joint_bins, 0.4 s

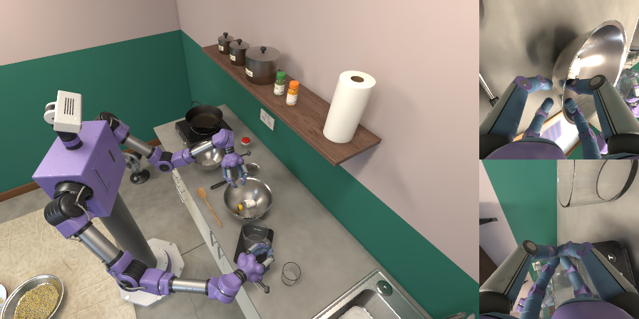R joints 32 26 65 -111 67 -39, 830 -340 107, 73 64 -25, -62 45 -65, 8, tips 0 -13 175, 11 -2 176, -2 15 176, -13 5 177. L joints 40 -5 82 76 -130 -143, 715 68 104, 21 -55 -81, 86 -28 42, 43, tips 0 31 179, 31 0 179, 0 -31 179, -31 0 179. Camera 662 -839 1248, 5 69 -72, 100 -7 0

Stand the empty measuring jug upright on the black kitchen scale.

128 128 128 130 128 121 0 128 128 128 128 128 128 128 128 128 128 128 128 128 128 128 128 128 128 55 128 128 128 128 128 128 128 128 128 128 128 128
